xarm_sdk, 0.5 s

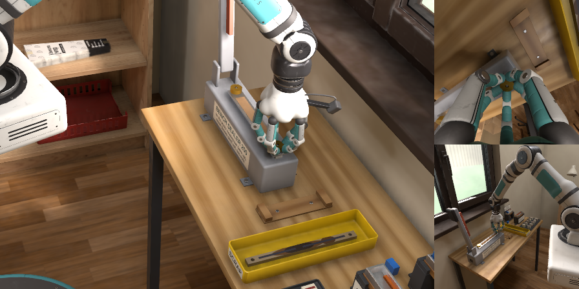R 566 -252 108, 0 0 -100, -97 24 0, 20, tips 0 -17 146, 15 -11 146, 15 11 145, -10 15 146, -18 -1 146. Base. Camera -294 -1063 1051, 50 59 -63, 80 -60 7
arm.set_servo_cartesian([566.5, -251.5, 107.8, 180.0, 0.1, -103.7])
arm.set_gripper_position(110)
arm.move_thumb(0.0, -17.4, 145.8)
arm.move_index(14.6, -11.0, 146.1)
arm.move_middle(15.0, 11.4, 145.2)
arm.move_ring(-10.4, 15.2, 145.9)
arm.move_little(-17.9, -1.0, 145.6)
base.move(0.0, 0.0, 0.0)

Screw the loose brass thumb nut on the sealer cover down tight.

arm.set_servo_cartesian([565.5, -252.1, 108.8, 179.9, 0.0, -104.4])
arm.set_gripper_position(130)
arm.move_thumb(0.0, -18.7, 145.8)
arm.move_index(15.7, -11.2, 146.1)
arm.move_middle(15.8, 11.8, 145.3)
arm.move_ring(-11.5, 16.9, 145.6)
arm.move_little(-20.1, -1.8, 145.2)
base.move(-0.1, 0.2, 0.0)
